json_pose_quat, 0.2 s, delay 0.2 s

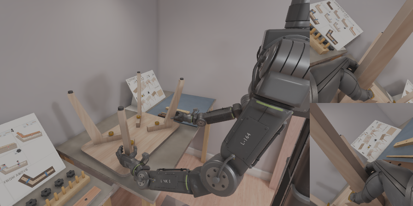R 549 -209 101, 64 77 0, 77 -64 0, 49, tips 13 8 105, 18 70 105, 4 70 105, -10 71 102, -23 73 92. L 579 186 102, 52 -85 0, -85 -52 0, 50, tips 13 -8 105, 17 -70 106, 3 -71 105, -11 -71 103, -23 -73 92. Base. Camera 142 670 605, 47 -79 -39, -86 -51 -1
{"right": {"position": [0.549, -0.209, 0.101], "rotation": [0.300, -0.640, -0.301, -0.640], "gripper": 0.049, "thumb": [0.013, 0.008, 0.105], "index": [0.018, 0.070, 0.105], "middle": [0.004, 0.070, 0.105], "ring": [-0.010, 0.071, 0.102], "little": [-0.023, 0.073, 0.092]}, "left": {"position": [0.579, 0.186, 0.102], "rotation": [0.347, 0.617, -0.346, 0.616], "gripper": 0.050, "thumb": [0.013, -0.008, 0.105], "index": [0.017, -0.070, 0.106], "middle": [0.003, -0.071, 0.105], "ring": [-0.011, -0.071, 0.103], "little": [-0.023, -0.073, 0.092]}, "base": [0.000, 0.000, 0.000]}

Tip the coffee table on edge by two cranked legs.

{"right": {"position": [0.549, -0.210, 0.101], "gripper": 0.023, "thumb": [0.013, 0.022, 0.105], "index": [0.018, 0.055, 0.105], "middle": [0.004, 0.055, 0.105], "ring": [-0.010, 0.056, 0.102], "little": [-0.023, 0.057, 0.092]}, "left": {"gripper": 0.023, "thumb": [0.013, -0.022, 0.105], "index": [0.017, -0.055, 0.106], "middle": [0.003, -0.056, 0.105], "ring": [-0.011, -0.055, 0.102], "little": [-0.023, -0.060, 0.091]}}
